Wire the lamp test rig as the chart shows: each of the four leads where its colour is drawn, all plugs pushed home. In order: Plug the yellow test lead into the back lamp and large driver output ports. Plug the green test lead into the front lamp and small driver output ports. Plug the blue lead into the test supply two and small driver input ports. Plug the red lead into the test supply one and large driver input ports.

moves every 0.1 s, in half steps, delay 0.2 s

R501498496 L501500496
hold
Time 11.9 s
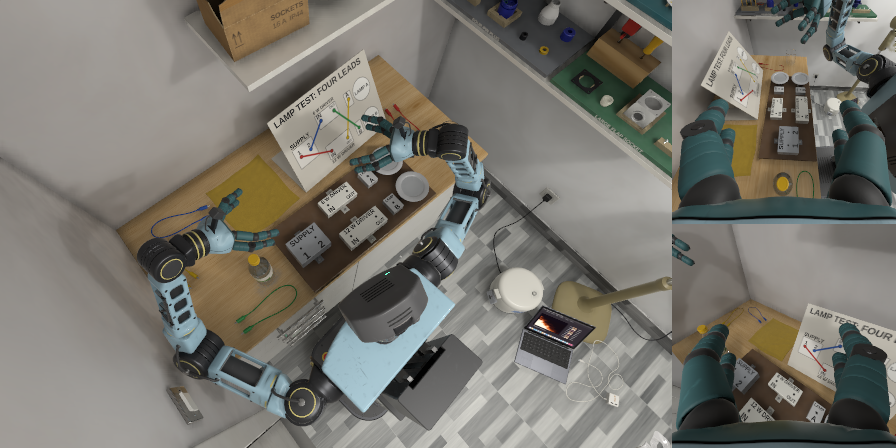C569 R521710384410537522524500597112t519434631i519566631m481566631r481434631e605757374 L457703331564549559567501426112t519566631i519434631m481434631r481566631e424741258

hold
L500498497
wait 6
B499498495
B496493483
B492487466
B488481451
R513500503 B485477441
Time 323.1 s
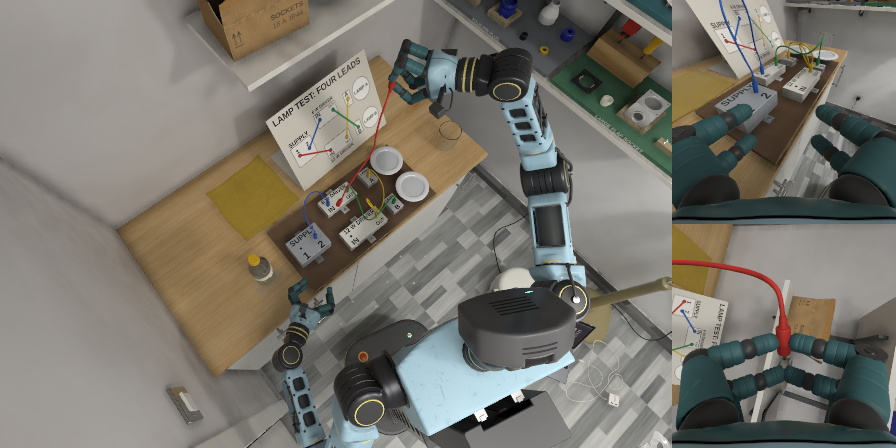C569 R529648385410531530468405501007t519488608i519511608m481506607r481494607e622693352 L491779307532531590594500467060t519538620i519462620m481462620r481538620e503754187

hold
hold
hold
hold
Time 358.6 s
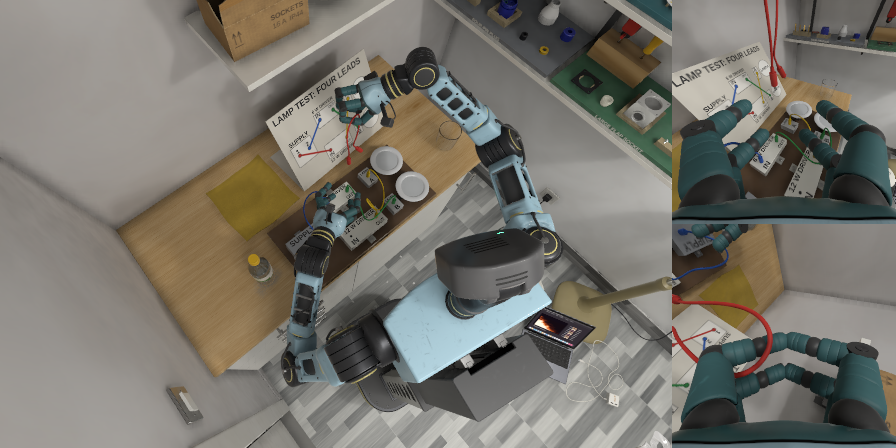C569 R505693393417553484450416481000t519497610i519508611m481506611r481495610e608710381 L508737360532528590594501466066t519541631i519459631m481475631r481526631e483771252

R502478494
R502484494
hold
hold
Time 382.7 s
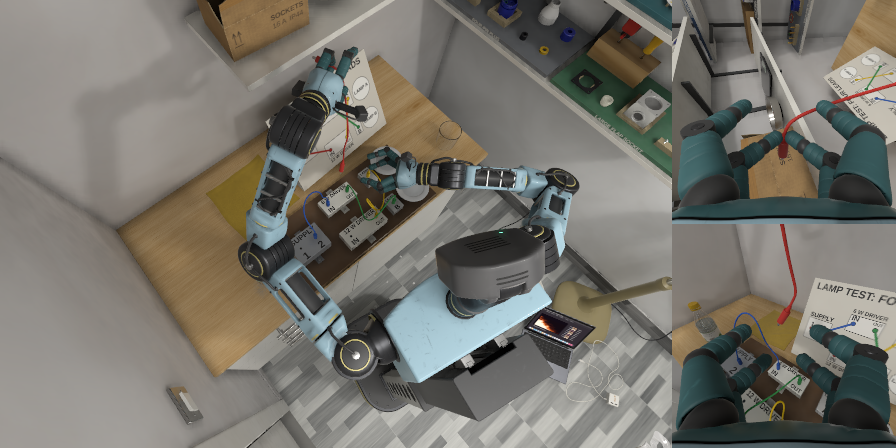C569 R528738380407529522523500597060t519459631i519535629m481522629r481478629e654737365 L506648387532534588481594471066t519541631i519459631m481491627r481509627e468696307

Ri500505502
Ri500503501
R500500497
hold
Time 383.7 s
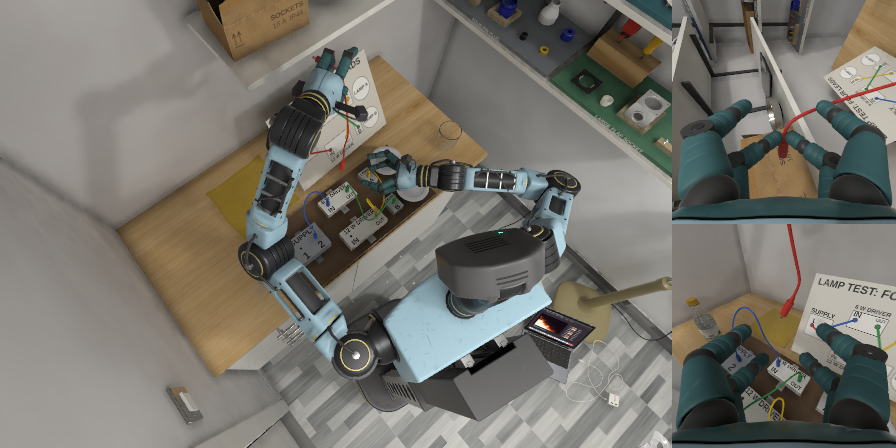C569 R528740380407529522523500597067t519459631i519541631m481525631r481475631e655738364 L506648387532534589481594471066t519541631i519459631m481491627r481509627e468696307

hold
R497490500498500503500
R493480505493500505500
R485464516484502510500
R477454525472502516500
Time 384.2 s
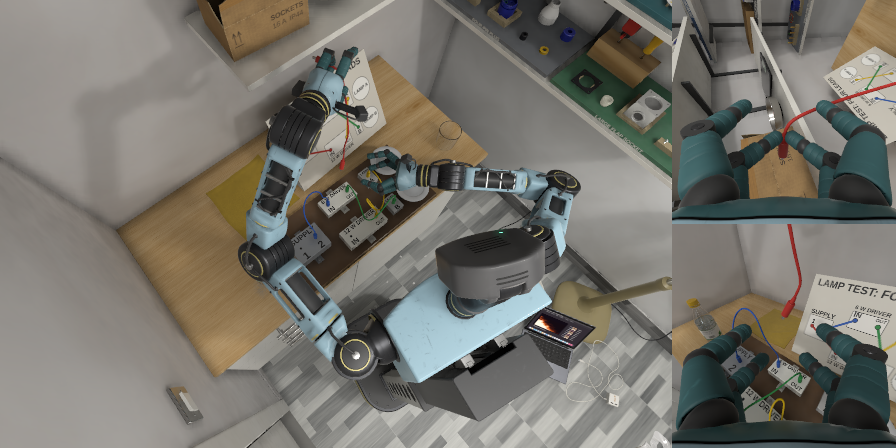C569 R528739380407529522523501597067t519459631i519541631m481525631r481475631e655738364 L506648387532534589481594471066t519541631i519459631m481491627r481509627e468696307

R470454528461502523500
R463464527456500526500
R453478521461500523500
R444488516471500518500e442528515
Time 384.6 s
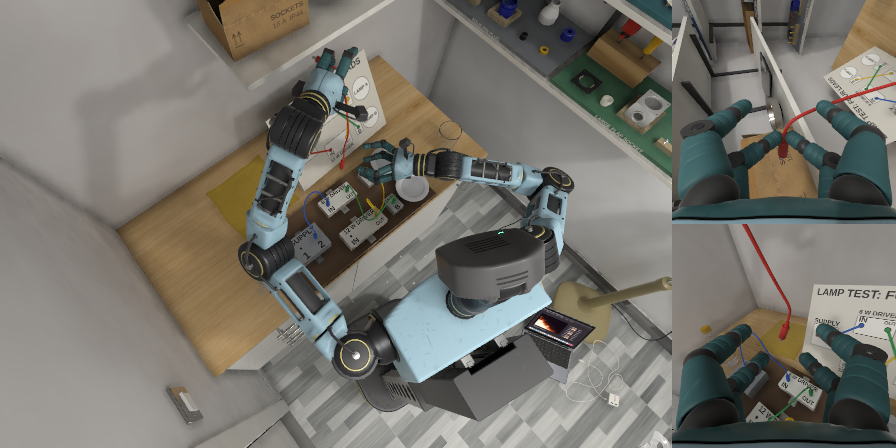C569 R524732385404522518523521595067t519459631i519541631m481525631r481475631e651738366 L506648387532534589481594471066t519541631i519459631m481491627r481509627e468696307

R449496510481502511500e446522513
R462502506e460516509
R480502499
hold
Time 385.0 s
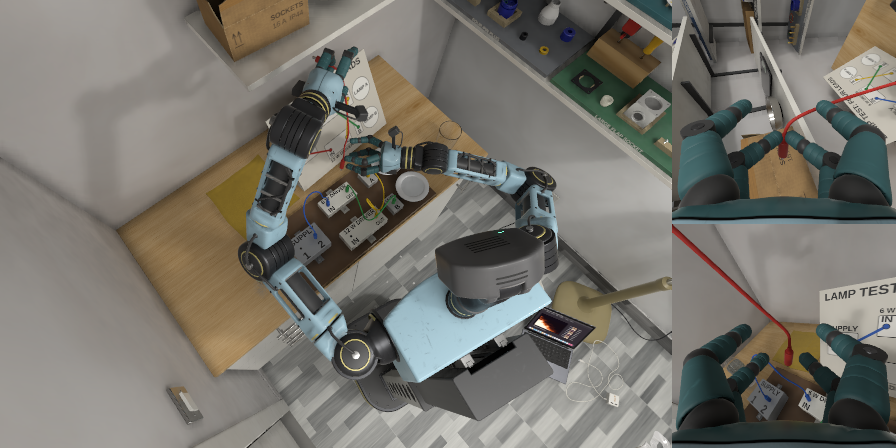C569 R515730388402515514520540590067t519459631i519541631m481525631r481475631e642742369 L506648387532534589481594471066t519541631i519459631m481491627r481509627e468696307

L502498497
R502498497
hold
hold
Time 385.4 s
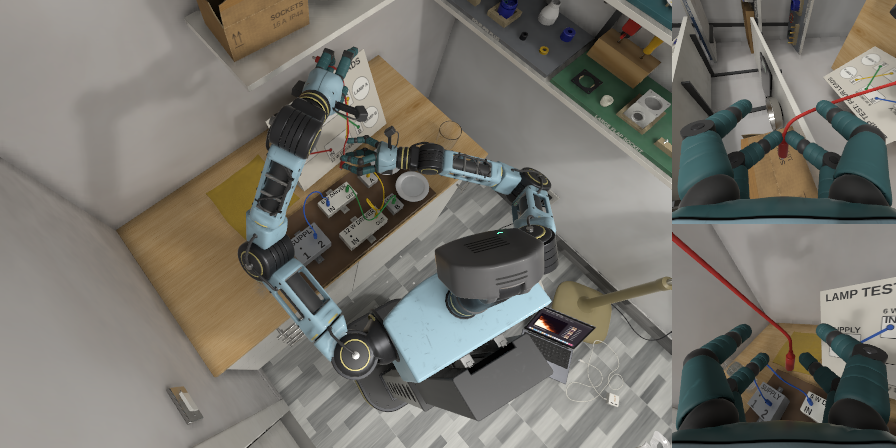C569 R513730388402515515520540589067t519459631i519541631m481525631r481475631e639744369 L506648387532534589481594471066t519541631i519459631m481491627r481509627e468696307

hold
hold
hold
hold
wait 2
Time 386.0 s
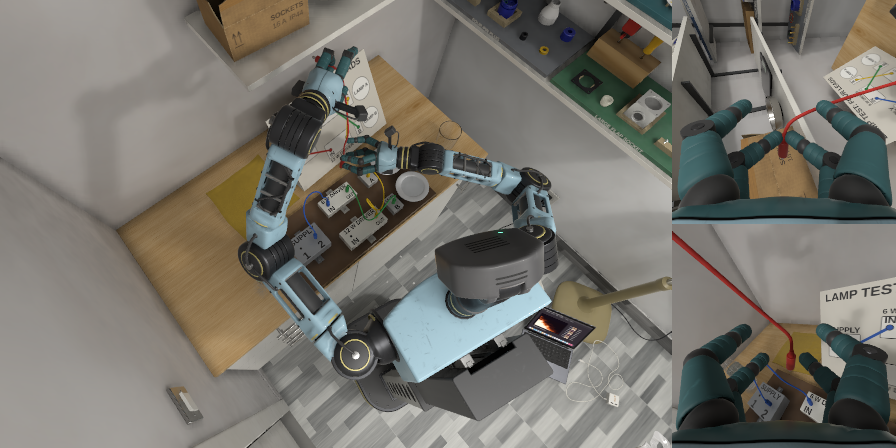C569 R513730388402515515520540589067t519459631i519541631m481525631r481475631e639744369 L506648387532534589481594471066t519541631i519459631m481491627r481509627e468696307

hold
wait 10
R487508507
R475518516
R476516514
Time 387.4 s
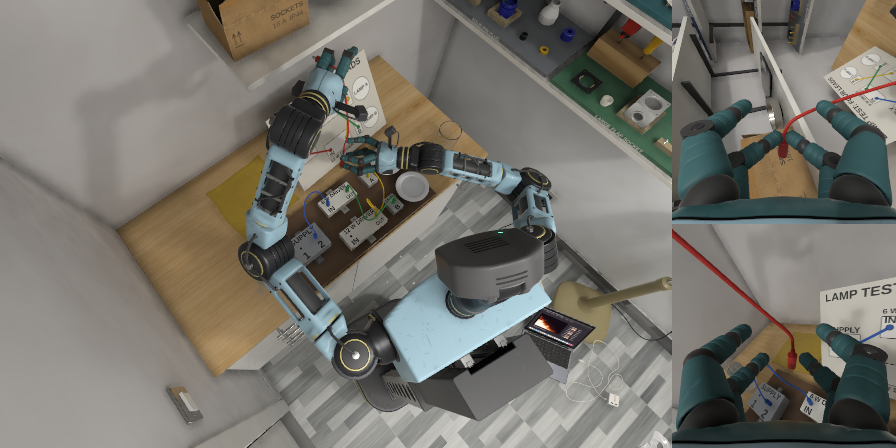C569 R513730388402515515520540589067t519459631i519541631m481525631r481475631e639744369 L506648387532534589481594471066t519541631i519459631m481491627r481509627e468696307

hold
hold
hold
hold
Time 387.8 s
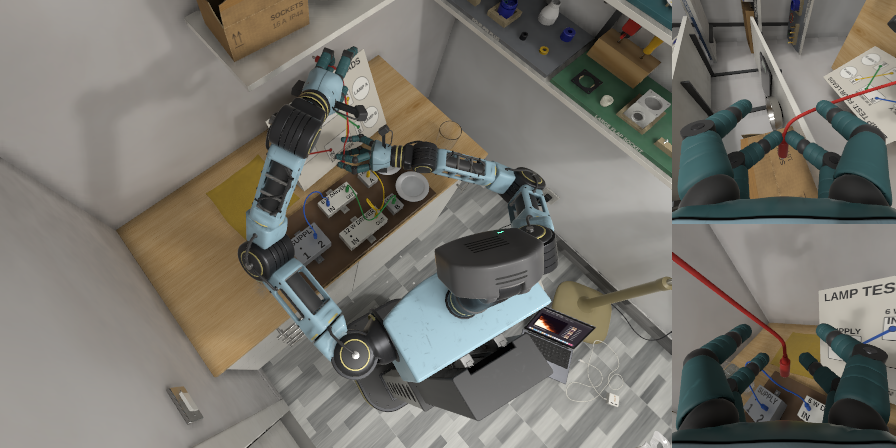C569 R509733391402515515520540589067t519459631i519541631m481525631r481475631e636745370 L505648387532534589481594471066t519541631i519459631m481491627r481509627e468696307

hold
R501498498
R503494500
R503494500
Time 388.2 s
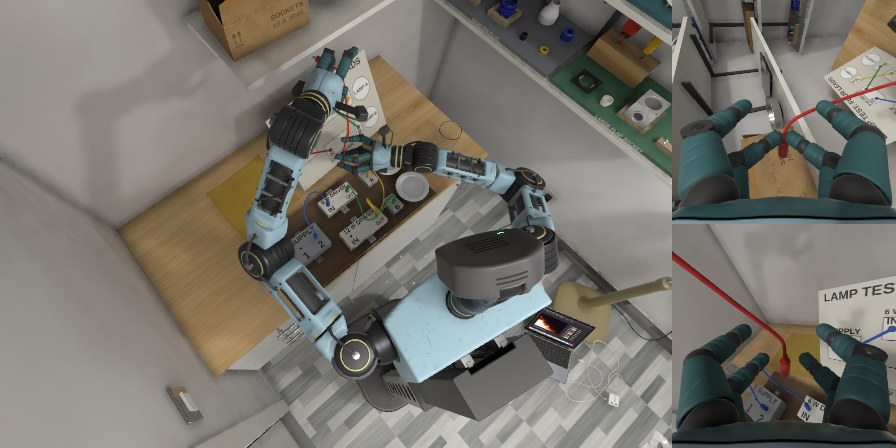C569 R510733391402515515520540589067t519459631i519541631m481525631r481475631e636745370 L506648387532534589481594471066t519541631i519459631m481491627r481509627e468696307

hold
hold
hold
hold
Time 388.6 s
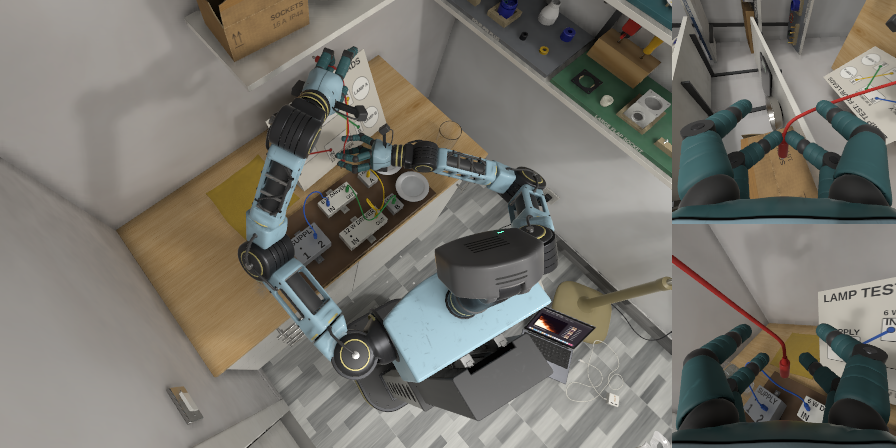C569 R510732391402515515520540589067t519459631i519541631m481525631r481475631e636744370 L506648387532534589481594471066t519541631i519459631m481491627r481509627e468696307

hold
hold
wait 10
R498500496
R497500498
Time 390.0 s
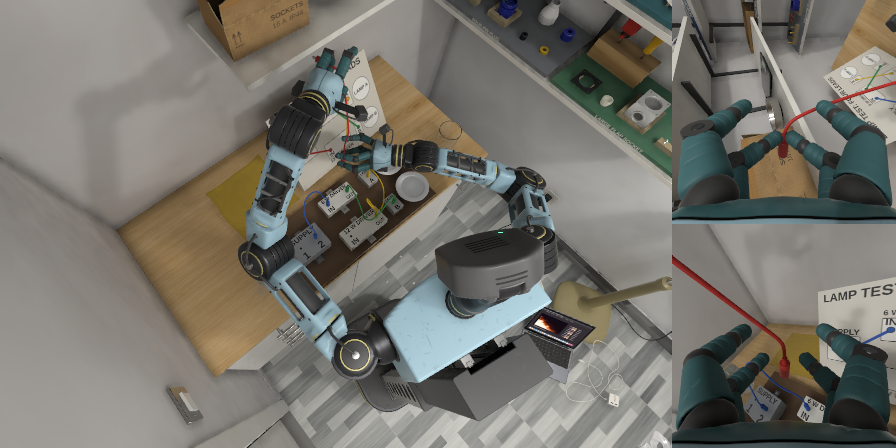C569 R510732391402515515520540589067t519459631i519541631m481525631r481475631e636744370 L506648387532534589481594471066t519541631i519459631m481491627r481509627e468696307

R497500498
hold
hold
hold
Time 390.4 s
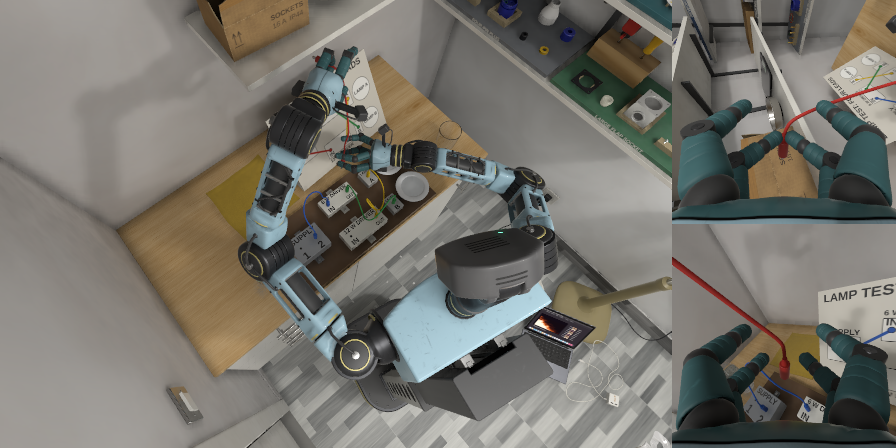C569 R509732391402515515520540589067t519459631i519541631m481525631r481475631e636744370 L506648387532534589481594471066t519541631i519459631m481491627r481509627e468696307

hold
Rm500493502r500507502
Rm500484495r500516495
Rm500484495r500516495
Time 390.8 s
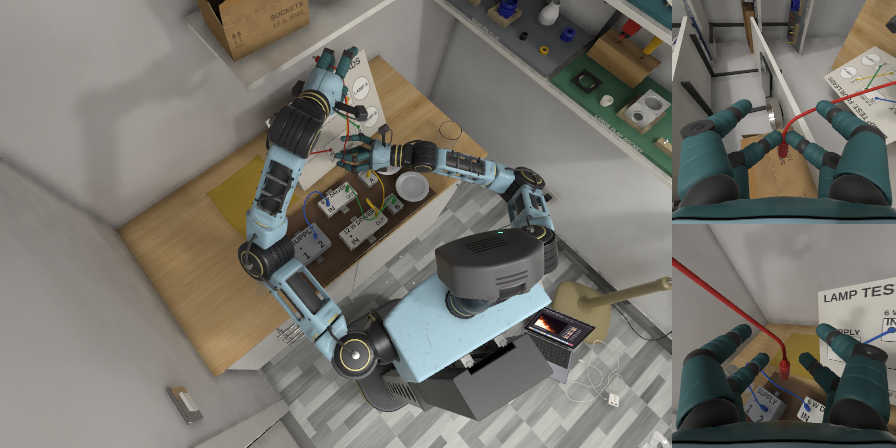C569 R509732391402515515520540589067t519459631i519541631m481525631r481475631e636744370 L506648387532534589481594471066t519541631i519459631m481491627r481509627e468696307

Rm500484494r500516494
Rm500485493r500515493
Rm500486492r500514492
Rm500486492r500514492
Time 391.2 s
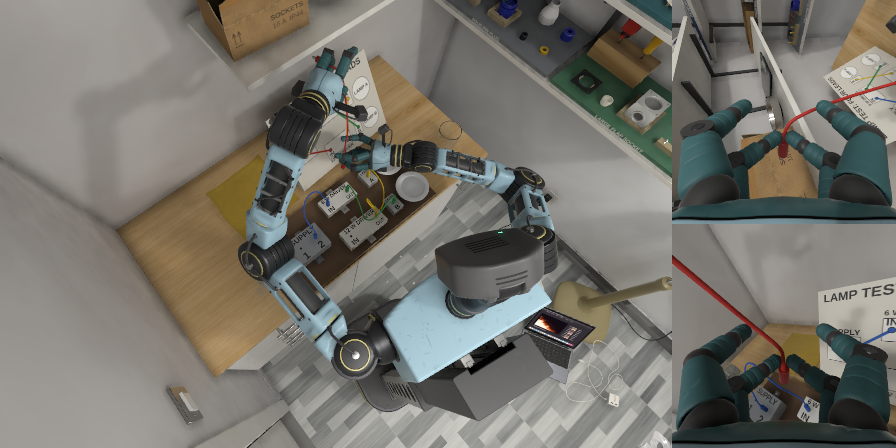C569 R509732391402515515520540589067t519459631i519541631m481508627r481492627e636744370 L506648387532534589481594471066t519541631i519459631m481491627r481509627e468696307

Rm500487492r500513492
Rm500487493r500513493
hold
Rr500513492
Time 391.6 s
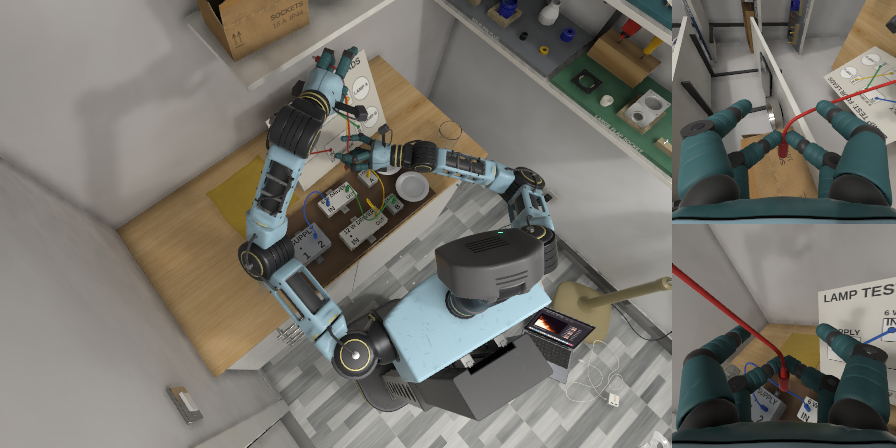C569 R509732391402515515520540589067t519459631i519541631m481504625r481496625e636744370 L506648387532534589481594471066t519541631i519459631m481491627r481509627e468696307

hold
hold
hold
hold
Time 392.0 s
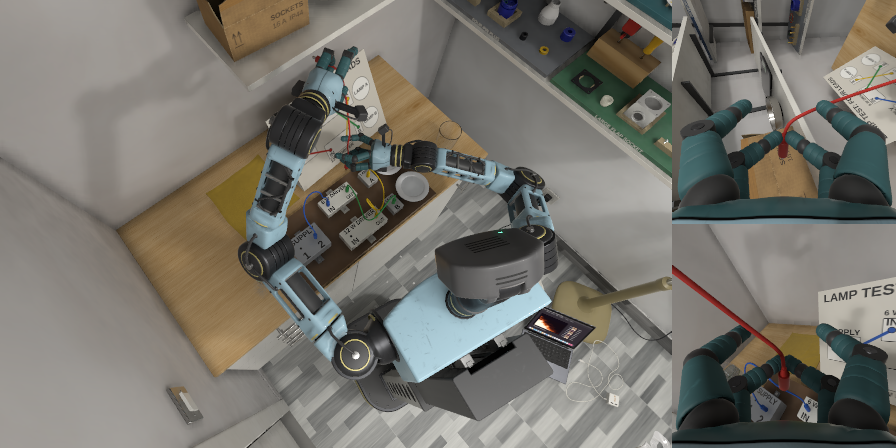C569 R509732391402515515520540589067t519459631i519541631m481505626r481495626e636744370 L506648387532534589481594471066t519541631i519459631m481491627r481509627e468696307

hold
Rm500516505r500484505
hold
Rm500515505r500484505
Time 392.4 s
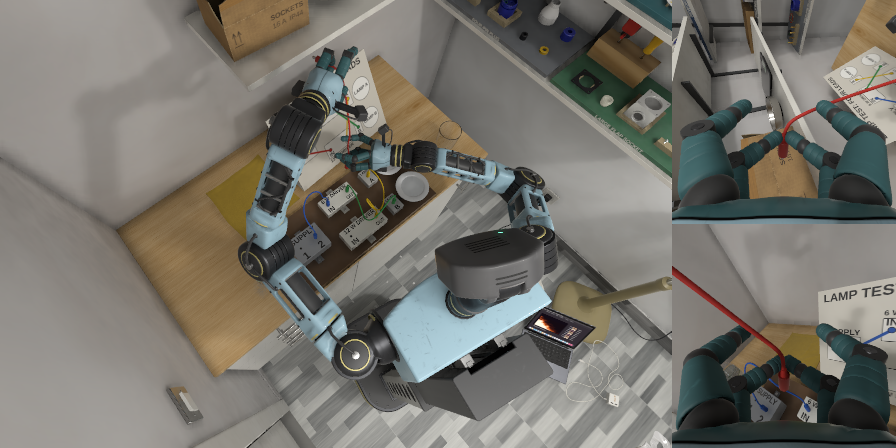C569 R509732391402515515520540589067t519459631i519541631m481505626r481495625e636744370 L506648387532534589481594471066t519541631i519459631m481491627r481509627e468696307

Rm500513503r500488503
Rm500508501
hold
hold
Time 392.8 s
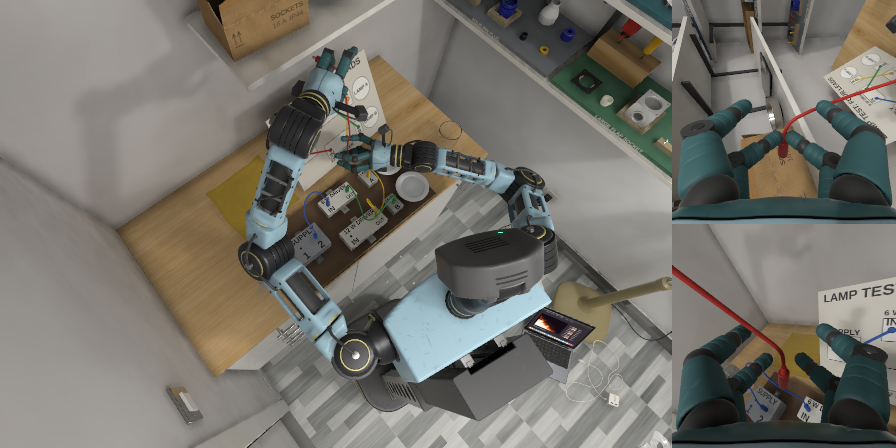C569 R509732391402515515520540589067t519459631i519541631m481522631r481478631e636744370 L506648387532534589481594471066t519541631i519459631m481491627r481509627e468696307

hold
hold
hold
hold
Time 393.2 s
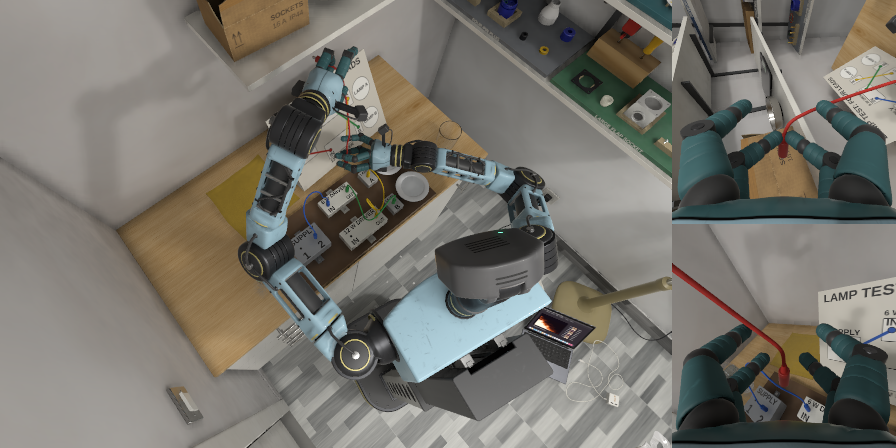C569 R509732391402515515520540589067t519459631i519541631m481525631r481475631e636744370 L506648387532534589481594471066t519541631i519459631m481491627r481509627e468696307

hold
hold
hold
hold
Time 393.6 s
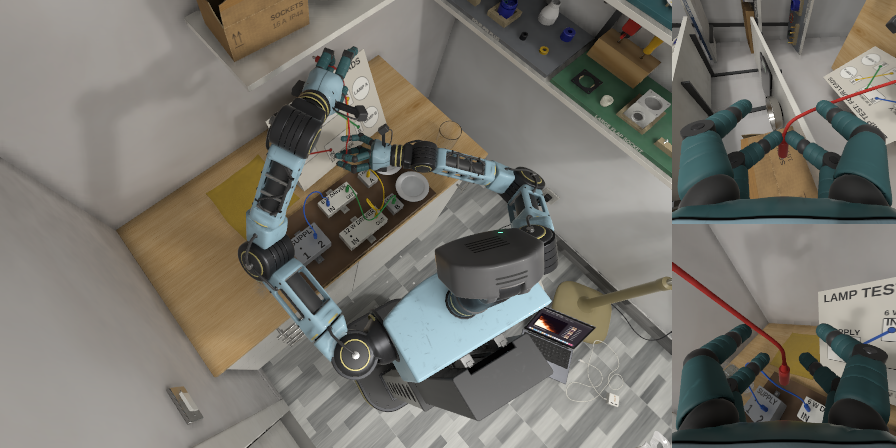C569 R509732391402515515520540589067t519459631i519541631m481525631r481475631e636744370 L506648387532534589481594471066t519541631i519459631m481491627r481509627e468696307

hold
hold
hold
hold
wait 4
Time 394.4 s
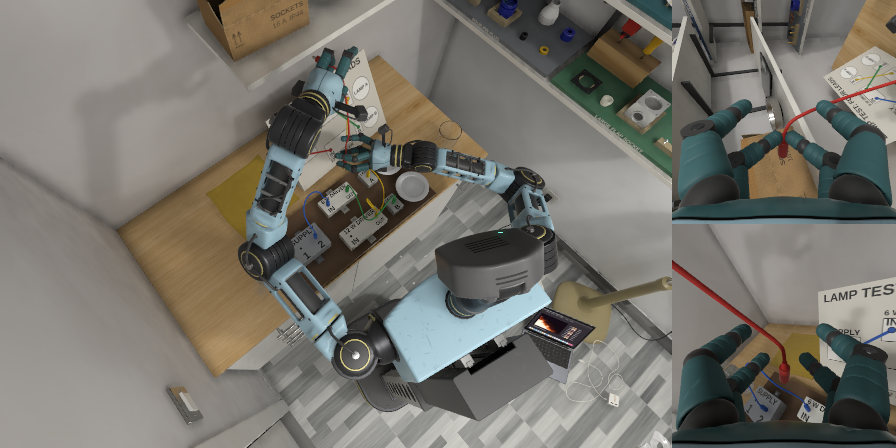C569 R509732391402515515520540589067t519459631i519541631m481525631r481475631e636744370 L506648387532534589481594471066t519541631i519459631m481491627r481509627e468696307

hold
hold
hold
hold
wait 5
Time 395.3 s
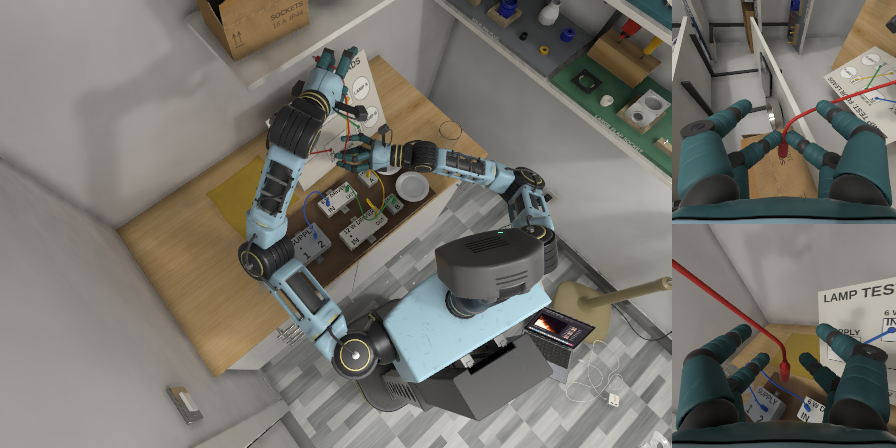C569 R509732391402515515520540589067t519459631i519541631m481525631r481475631e636744370 L506648387532534589481594471066t519541631i519459631m481491627r481509627e468696307

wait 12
R502504494
R505506491
hold
R502502494
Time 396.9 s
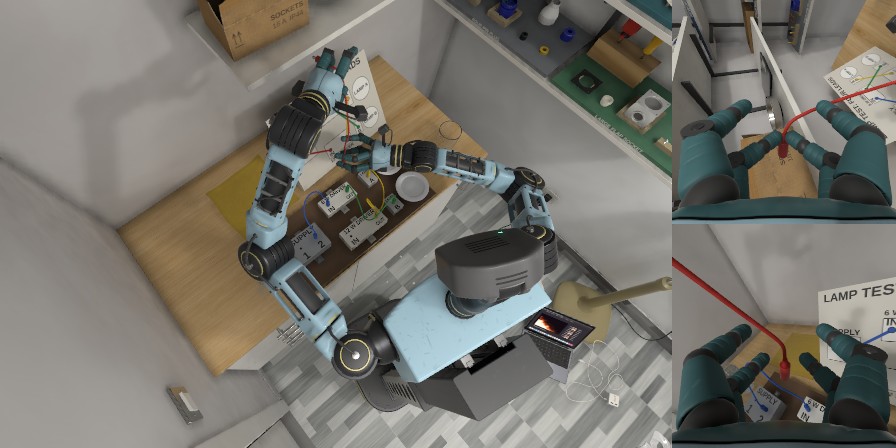C569 R509733391402515515520540589067t519459631i519541631m481525631r481475631e636745370 L506648387532534589481594471066t519541631i519459631m481491627r481509627e468696307

hold
hold
hold
R503494500
R503492502
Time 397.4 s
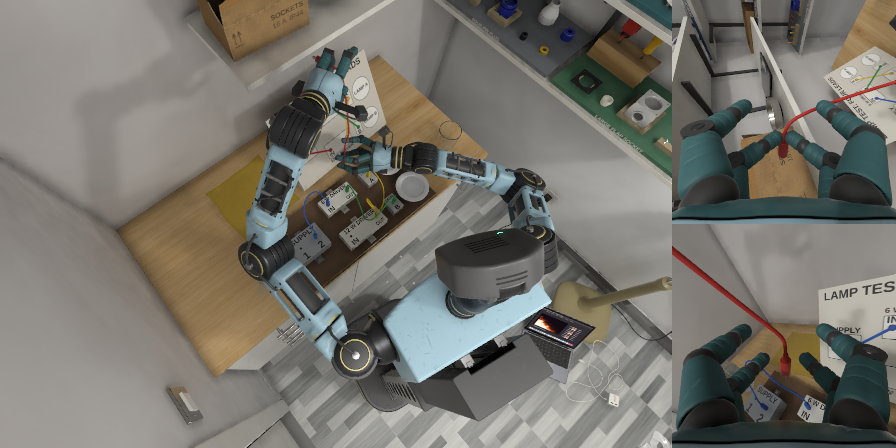C569 R510734391402515515520540589067t519459631i519541631m481525631r481475631e636745369 L506648387532534589481594471066t519541631i519459631m481491627r481509627e468696307

hold
R501496498
hold
hold
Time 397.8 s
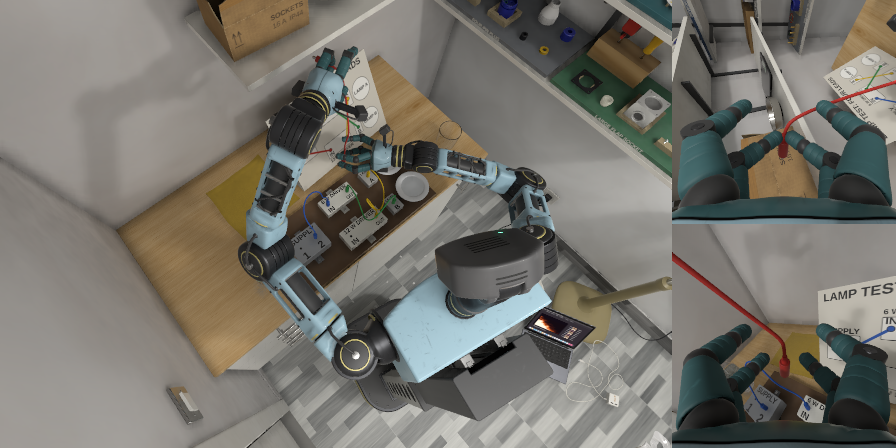C569 R510733391402515515520540589067t519459631i519541631m481525631r481475631e636744370 L506648387532534589481594471066t519541631i519459631m481491627r481509627e468696307

hold
Rm500491500r500508500
Rm500486497r500515496
Rm500484495r500516495
Rm500484494r500516494
Rm500485493r500515493
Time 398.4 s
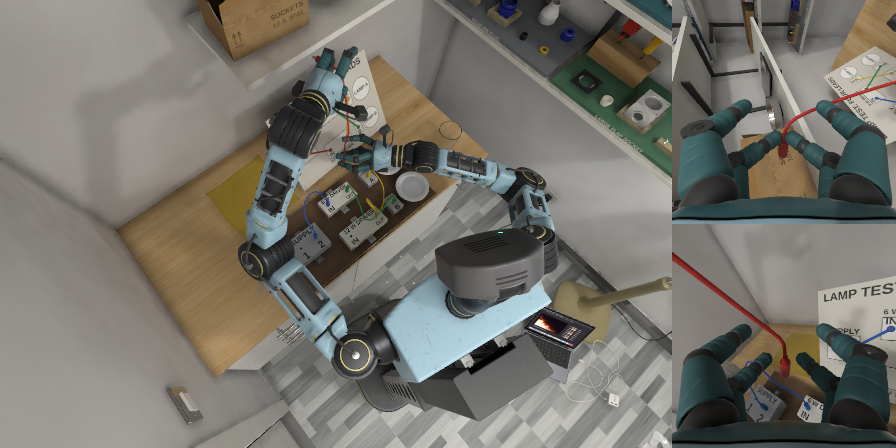C569 R510733391402515515520540589067t519459631i519541631m481522631r481478631e636744370 L506648387532534589481594471066t519541631i519459631m481491627r481509627e468696307

Rm500485493r500515493
hold
hold
hold
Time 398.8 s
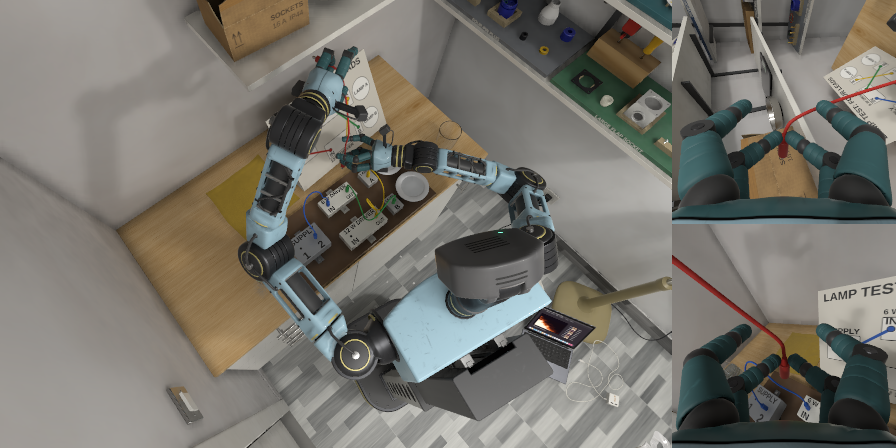C569 R510733391402515515520540589067t519459631i519541631m481512628r481489628e636744370 L506648387532534589481594471066t519541631i519459631m481491627r481509627e468696307

Rm500506498r500494498
Rm500511502r500490502
Rm500514504r500486504
Rm500513504r500486504
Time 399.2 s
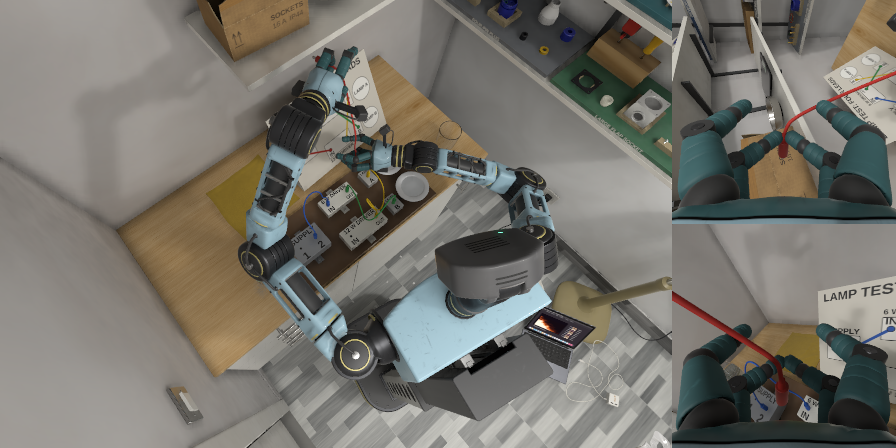C569 R510733391402515515520540589067t519459631i519541631m481506626r481494626e636744370 L506648387532534589481594471066t519541631i519459631m481491627r481509627e468696307

Rm500510503r500489503
Rm500506502r500493502
hold
Rm500501501
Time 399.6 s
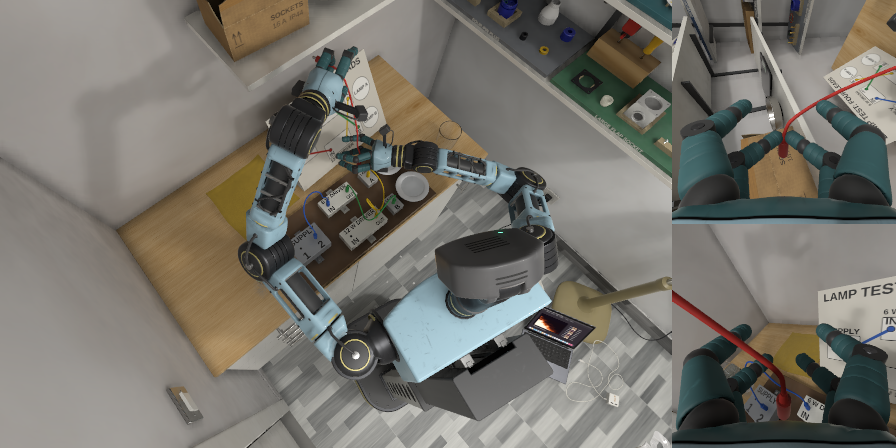C569 R510733391402515515520540589067t519459631i519541631m481523630r481478629e636744370 L506648387532534589481594471066t519541631i519459631m481491627r481509627e468696307

Rr500499501
hold
hold
hold
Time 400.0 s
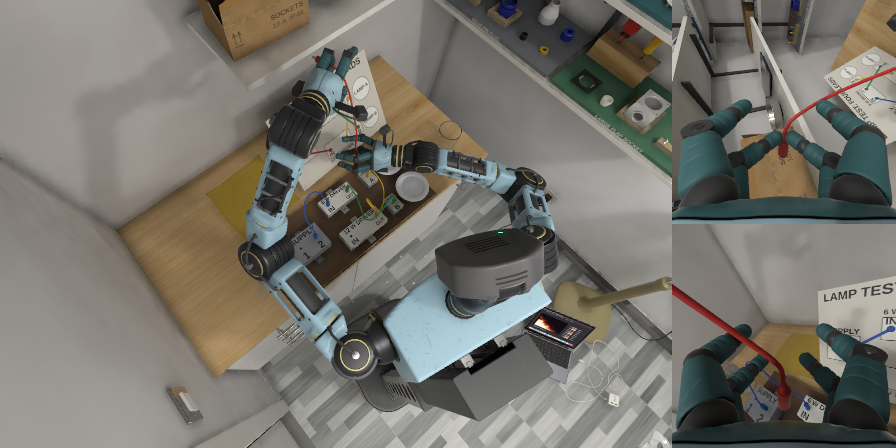C569 R510733391402515515520540589067t519459631i519541631m481525631r481475631e636744370 L506648387532534589481594471066t519541631i519459631m481491627r481509627e468696307

hold
hold
hold
hold
